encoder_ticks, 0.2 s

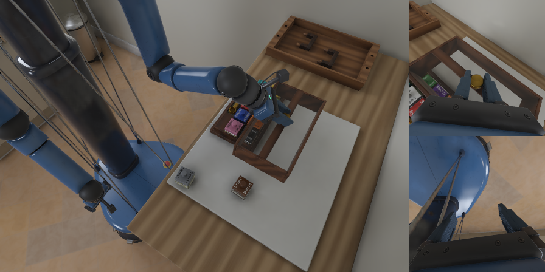R joints 0 -28 69 0 -59 172, 59 -216 539, -30 0 -95, 14 -99 -4, 94. L joints -7 3 119 -31 -81 -145, 565 269 984, 64 43 -64, 56 -83 0, 29. Torso joints 689. Base. Camera 617 -212 1568, -31 42 -85, 82 58 -1
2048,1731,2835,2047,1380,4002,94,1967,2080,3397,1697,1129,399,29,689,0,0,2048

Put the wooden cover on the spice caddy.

2050,1731,2834,2046,1381,4000,94,2006,2001,3481,1718,1141,368,0,689,0,0,2048
